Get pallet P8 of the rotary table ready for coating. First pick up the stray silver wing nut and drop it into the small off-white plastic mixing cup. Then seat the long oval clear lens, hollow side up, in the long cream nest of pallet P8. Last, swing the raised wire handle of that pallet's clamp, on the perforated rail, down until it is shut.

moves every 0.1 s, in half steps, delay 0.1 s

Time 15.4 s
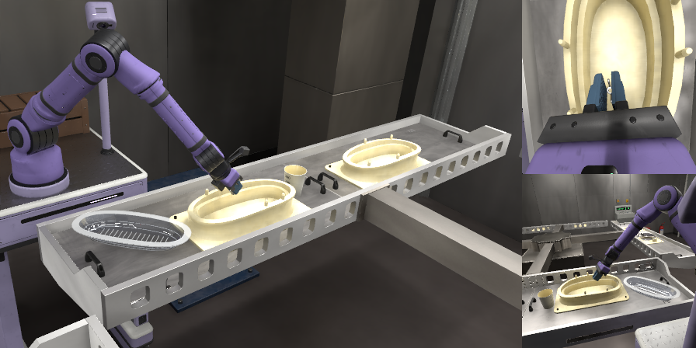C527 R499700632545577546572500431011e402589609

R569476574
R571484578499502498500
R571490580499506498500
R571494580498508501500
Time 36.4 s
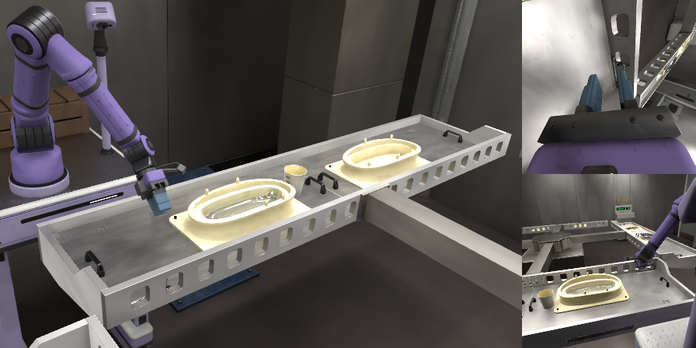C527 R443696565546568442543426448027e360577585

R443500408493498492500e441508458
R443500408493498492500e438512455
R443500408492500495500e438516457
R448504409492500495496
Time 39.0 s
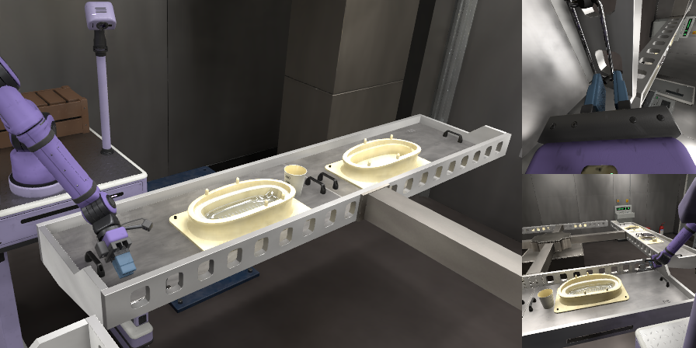C527 R432714520552558437537418456016e346601554

R516518475
R514516480
R512512482
R511510485499500498497
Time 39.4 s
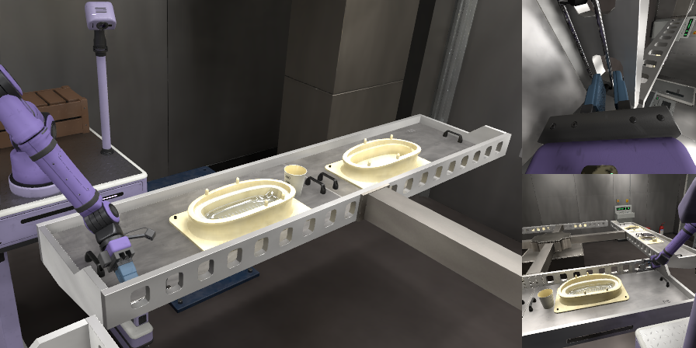C527 R436719514552558437537418456016e348606551

R509506490
R508500493
hold
hold
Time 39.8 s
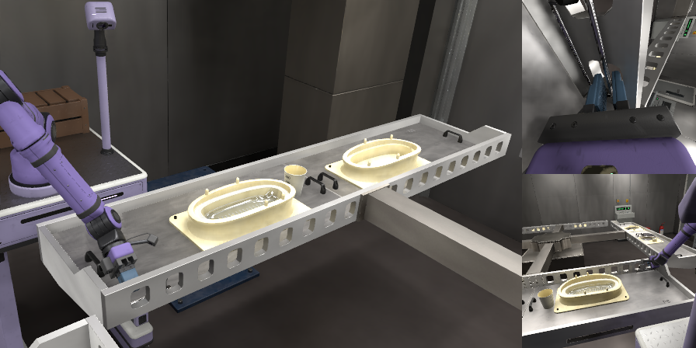C527 R438720512552557437536418456013e349608550

R499498503500500500487
hold
R499498503499500503500
hold
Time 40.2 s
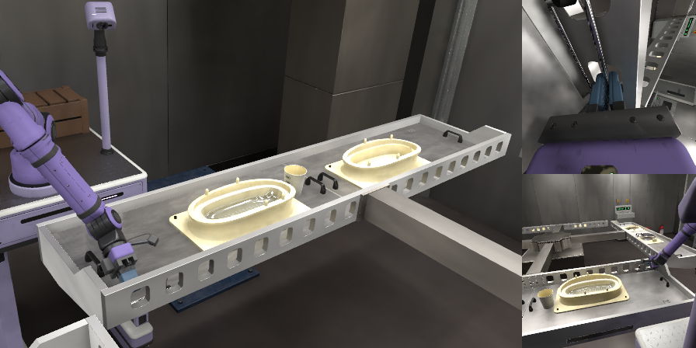C527 R438720512552557437535418455006e349608550

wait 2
R490502513
R482504524
R474512533
R471520537
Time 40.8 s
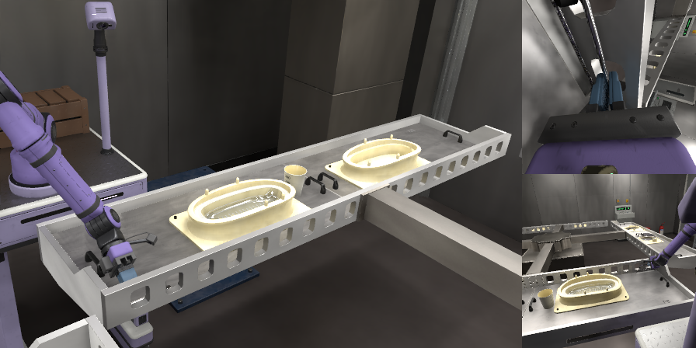C527 R435721515552557436535418455006e347608550

R477526530
R482530524
R488528518
R492524514e498524484
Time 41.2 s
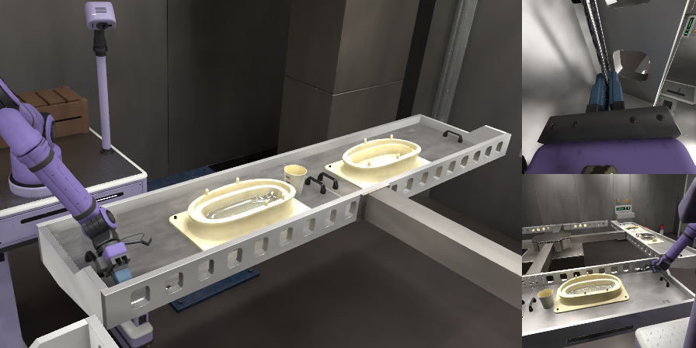C527 R431727520552557437536418455006e347611548

R495520508e496524484
R497518508e500518489
R498508505e502510495
R500502504e501504497
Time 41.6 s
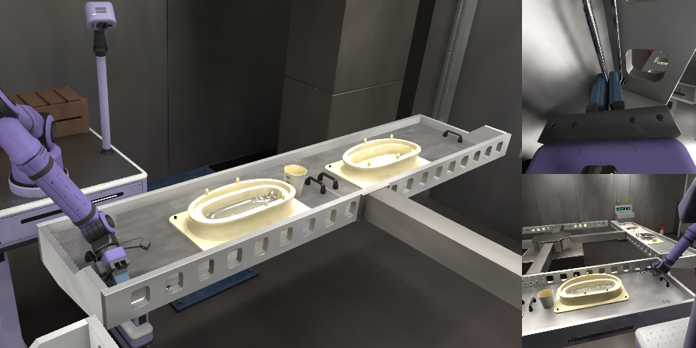C527 R430731521551557436537418456006e347615545

hold
hold
R501490502499500498510
R500488504499500498507
